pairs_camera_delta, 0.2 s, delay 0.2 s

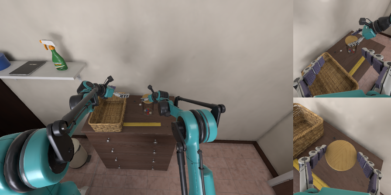R 13 -1 1017, -33 2 94, 90 -30 32, 98. L -166 -40 827, 49 0 87, 79 42 -45, 116. Camera 872, 0 -74 -68

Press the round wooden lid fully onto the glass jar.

R: position x=+0 y=+3 z=+4 grip=-14 | L: position x=+0 y=+0 z=+0
